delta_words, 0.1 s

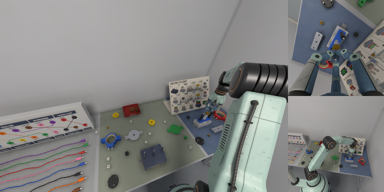R 486 526 479, 1 100 -3, -30 3 95, 2, tips 0 -9 148, 8 4 147, -8 4 147. Base. Camera 700, 0 64 77, 100 0 0

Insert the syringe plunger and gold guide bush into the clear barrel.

R down 18 away 1 tipaway 1 tipleft 1 close 1t500506497i494496496m508494495 B500500500
